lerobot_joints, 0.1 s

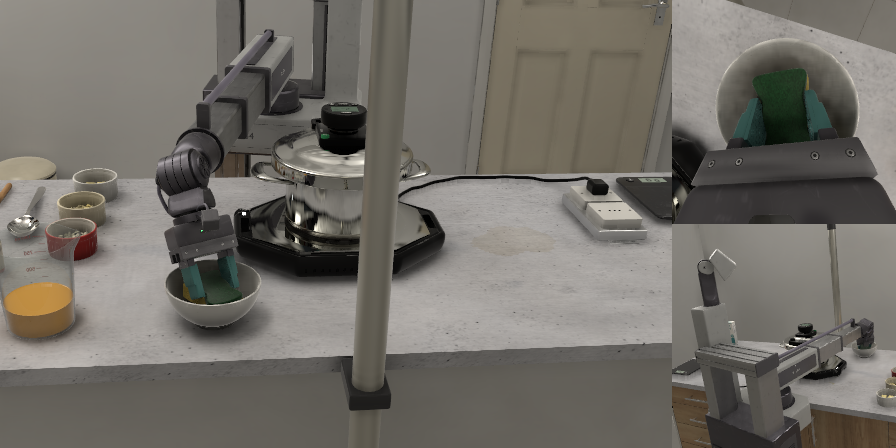R joints 3 172 168 22 -66 -45, 867 17 61, 42 32 -85, 61 -80 0, 48. Torso joints 646. Base. Camera 1983 244 703, -91 -3 -42, -5 100 4
{"j1.pos": 3.3, "j2.pos": 172.3, "j3.pos": 167.7, "j4.pos": 22.3, "j5.pos": -66.1, "j6.pos": -45.4, "grip.pos": 51, "t1.pos": 646.0, "forward.pos": 0.0, "left.pos": 0.0, "turn_left.pos": 0.0}

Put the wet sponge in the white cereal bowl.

{"j1.pos": 3.4, "j2.pos": 171.6, "j3.pos": 167.1, "j4.pos": 22.8, "j5.pos": -65.7, "j6.pos": -45.7, "grip.pos": 50, "t1.pos": 638.1, "forward.pos": 0.0, "left.pos": 0.3, "turn_left.pos": 0.0}
